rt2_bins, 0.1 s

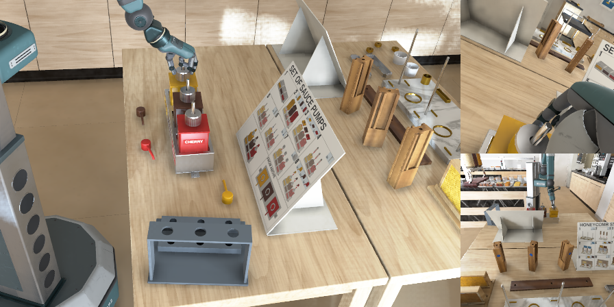R 351 -443 969, 24 5 -97, 22 -98 1, 22, tips 9 21 123, 17 72 125, 6 45 63. Base. Camera -873 -885 1723, 75 16 -64, 27 -96 7

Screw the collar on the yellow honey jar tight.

0 128 128 128 127 131 133 235 129 128 128 128 128 128 128 128 128 128 128 128
